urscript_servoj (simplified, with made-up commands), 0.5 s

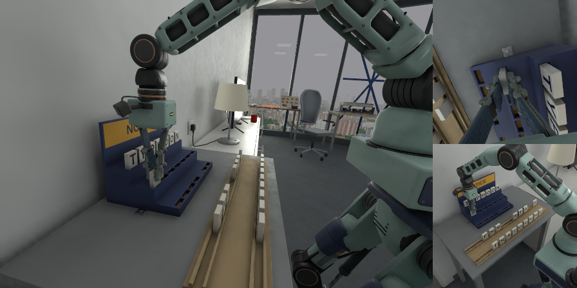R joints -16 52 -7 72 7 57 -81, 631 124 95, -1 1 -100, 100 -2 -1, 11. Torso joints 374. Base. Camera 392 544 312, 18 -94 -28, -98 -21 6
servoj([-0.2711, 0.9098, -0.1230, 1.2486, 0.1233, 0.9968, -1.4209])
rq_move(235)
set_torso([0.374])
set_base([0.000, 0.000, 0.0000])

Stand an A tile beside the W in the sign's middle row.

servoj([-0.2712, 0.9101, -0.1230, 1.2503, 0.1232, 0.9945, -1.4209])
rq_move(200)
set_base([0.000, 0.000, -0.0001])
